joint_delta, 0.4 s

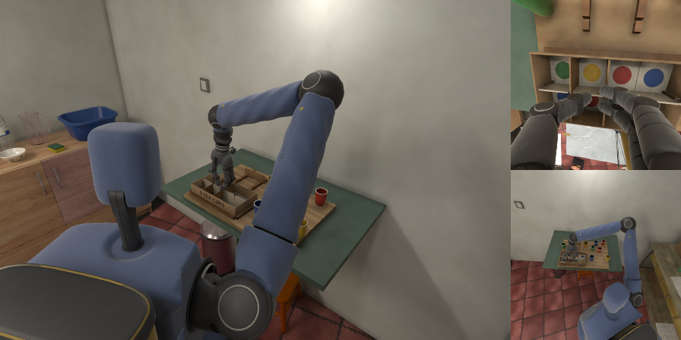R joints 134 14 -124 105 -52 33 -62, 726 49 95, 5 9 -99, -44 -89 -10, 12, tips 0 -19 176, 15 15 178, -15 16 177. Torso joints 523. Camera -330 -344 803, 85 19 -49, 23 -97 2

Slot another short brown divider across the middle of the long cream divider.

R496501500502502495501503t500501500i500504501m500503501
